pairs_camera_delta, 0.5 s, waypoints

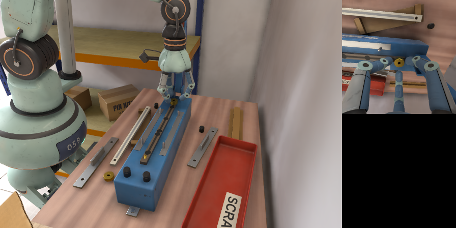R 8 -57 712, -1 84 54, 65 -41 64, 34, tips 0 -25 146, 21 13 146, -22 13 146. Base. Camera 453, 1 -84 -54

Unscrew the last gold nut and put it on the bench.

position x=+0 y=+11 z=+7 rotation rx=+0.2 ry=+0.5 rz=-0.2 grip=+1 thumb thumb_x=+0 thumb_y=+0 thumb_z=+0 index index_x=+0 index_y=+0 index_z=+0 middle middle_x=-1 middle_y=+0 middle_z=+0 | base forward=+0 left=+0 turn_left=+0.0
